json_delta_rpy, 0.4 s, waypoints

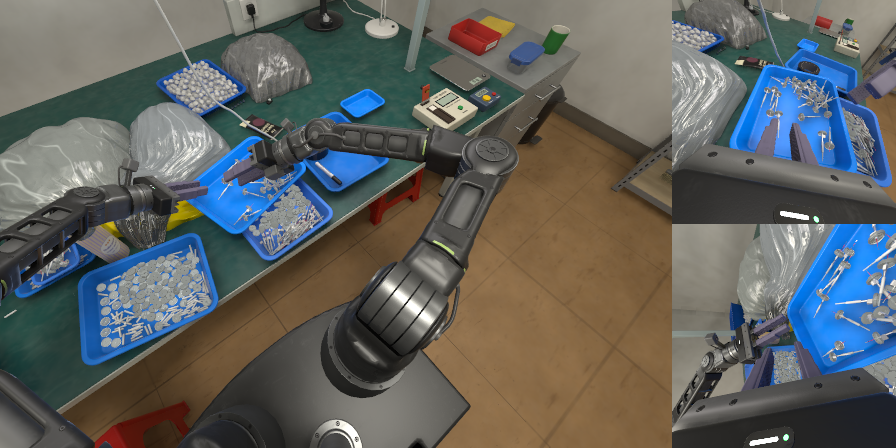R 570 -147 191, 49 72 -50, 2 -58 -81, 36. L 659 -61 129, 21 -78 -59, -97 -26 0, 22. Camera 27 -43 779, 40 -32 -86, -62 -78 0

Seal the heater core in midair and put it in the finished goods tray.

{"done": true}
